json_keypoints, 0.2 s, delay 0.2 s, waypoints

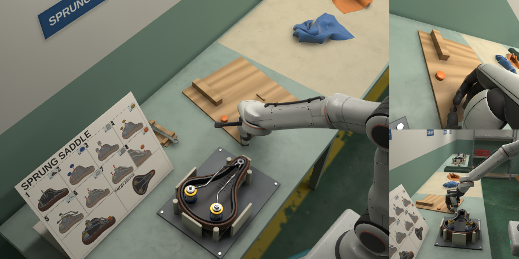R 590 -83 6, 3 -3 -100, 65 -76 4, 7, tips 24 46 155, 25 87 157, 9 62 106, -14 57 94, -30 56 85. Base. Camera 9 748 1256, 44 -45 -77, -72 -70 -1
{"arm": {"points": [586.2, -79.8, 125.7, 581.1, -73.2, 5.2, 598.4, -93.4, 6.3], "thumb": [24.1, 46.2, 154.5], "index": [25.1, 86.6, 156.6], "middle": [9.2, 61.5, 105.7], "ring": [-14.4, 56.7, 93.7], "little": [-30.3, 55.7, 84.6]}, "base": [0.0, 0.0, 0.000]}

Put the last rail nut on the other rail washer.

{"arm": {"points": [585.9, -80.1, 124.3, 582.6, -75.9, 3.9, 595.9, -91.4, 4.8], "thumb": [24.2, 50.2, 155.1], "index": [25.3, 81.8, 156.3], "middle": [9.1, 61.5, 105.8], "ring": [-13.5, 57.7, 93.9], "little": [-29.9, 55.6, 84.7]}, "base": [-0.2, 0.1, 0.000]}
